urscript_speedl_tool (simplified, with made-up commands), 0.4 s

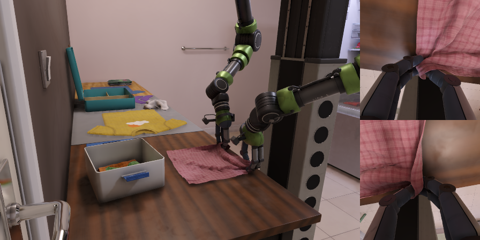R 181 403 1007, 5 100 2, -22 -1 98, 0, tips 0 -5 145, 12 0 146, -12 2 146. L 246 404 821, 5 100 2, -42 0 91, 0, tips 0 4 144, 12 -2 146, -12 -4 148. Base. Camera 425, 0 28 96, 100 -1 0

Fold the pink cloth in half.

right: speedl(in_tool([0.000, 0.002, -0.013, 0.00, 0.00, 0.00]), a=5)
right: rq_move(216)
right: set_thumb([0.000, -0.118, 0.048])
right: set_index([0.000, 0.108, 0.037])
right: set_middle([0.000, 0.112, 0.034])
left: speedl(in_tool([-0.002, 0.000, -0.014, 0.00, 0.00, 0.00]), a=5)
left: rq_move(213)
left: set_thumb([0.000, 0.123, 0.046])
left: set_index([0.000, -0.098, 0.031])
left: set_middle([0.000, -0.118, 0.035])
set_base([0.000, 0.000, 0.000])
